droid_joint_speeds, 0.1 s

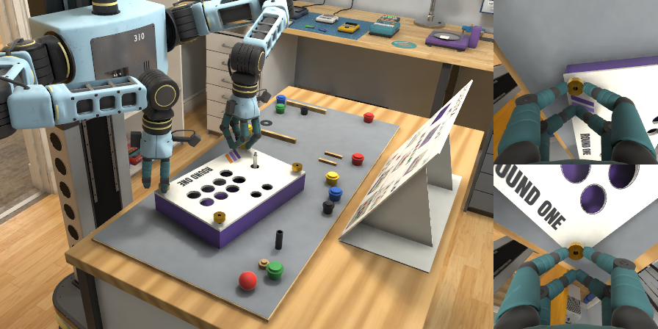R joints 97 49 -96 122 -84 91 -64, 380 -158 84, -6 -6 -100, 72 -69 0, 16, tips 18 -16 130, 19 16 130, -19 5 126, -19 -4 127. L joints 111 42 -111 118 -76 72 63, 400 104 83, -2 -9 -100, 99 -15 0, 16, tips 19 16 129, 19 -17 130, -19 -5 126, -19 4 126. Torso joints 658. Base. Camera 1082 -743 679, -52 68 -52, 78 63 3

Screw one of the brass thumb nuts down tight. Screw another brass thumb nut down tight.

[-0.05, 0.00, 0.05, -0.02, 0.10, -0.11, 2.17, 0.99, 0.000, 0.000, 0.000, 0.000, 0.000, 0.000, 0.000, 0.000, 0.000, 0.000, 0.000, 0.000, -0.17, 0.03, 0.18, 0.00, -0.01, 0.28, -2.17, 0.99, 0.000, 0.000, 0.000, 0.000, 0.000, 0.000, 0.000, 0.000, 0.000, 0.000, 0.000, 0.000, 0.001, 0.000, 0.000, 0.00]
